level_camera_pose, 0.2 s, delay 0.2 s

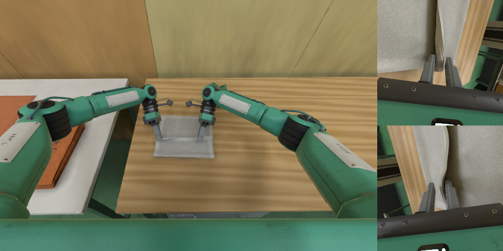R 50 640 418, -26 67 -69, 0 72 70, 19. L -134 640 423, 26 68 -69, 1 -72 -70, 19. Base. Head 0 52. Camera 1475, 0 79 61, 100 0 0
R513660354474567431500572570019 L466660356526568431501428430019 B500500500 E500500

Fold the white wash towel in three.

R513659363474573436500566575019 L467659365526572436501434425019
